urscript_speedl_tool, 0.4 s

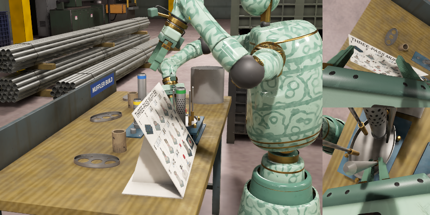R 62 513 1729, 19 87 -46, -93 0 -37, 13. L -27 214 1251, -52 85 -4, -8 0 100, 110. Base. Camera 602, 0 28 96, 100 1 0

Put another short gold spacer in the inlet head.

speedl(in_tool([-0.002, 0.000, 0.002, 0.00, 0.00, 0.00]), a=5) # right
rq_move(203) # right
speedl(in_tool([0.000, 0.000, 0.000, 0.00, 0.00, 0.00]), a=5) # left
rq_move(0) # left
set_base([0.000, 0.000, 0.000])
